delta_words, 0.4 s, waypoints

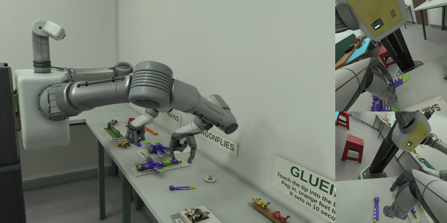R 68 412 919, 0 100 0, -94 0 33, 28, tips 14 20 134, 16 81 135, 7 47 80, -11 44 71. L -130 453 1170, -4 100 6, 81 0 59, 5, tips 17 -37 123, 19 -67 124, 7 -48 68, -11 -47 61. Base. Camera 545, 1 25 97, 100 -4 0

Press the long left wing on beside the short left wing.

R right 0 open 1t500500500i499500500m500500500r500500499 L right 24 down 36 near 51 ccw 4 tipright 1 close 5t505470484i505529481m500499499r500500499 B500500500
